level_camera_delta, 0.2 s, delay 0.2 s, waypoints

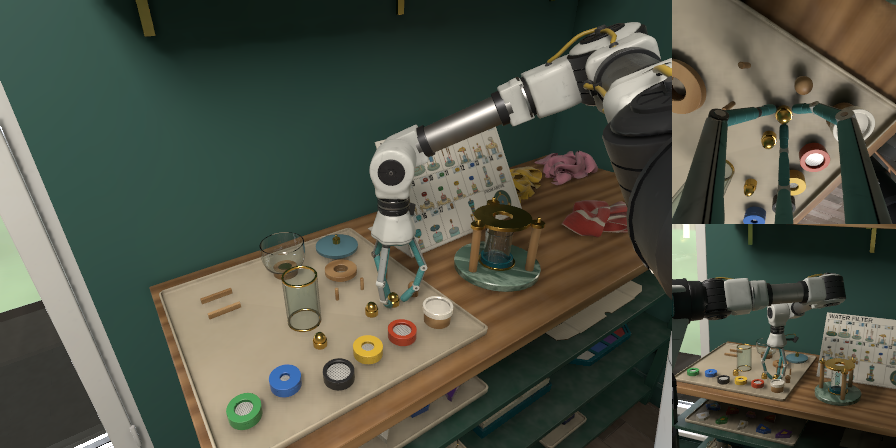R 88 551 699, 0 100 -1, 49 -1 -87, 29, tips 0 -21 200, 18 10 200, -18 10 200. Base. Camera 575, -3 47 88, 100 6 0

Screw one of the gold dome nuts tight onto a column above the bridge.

R500503500501501501481t500508498i492495498m508495498 B500500500
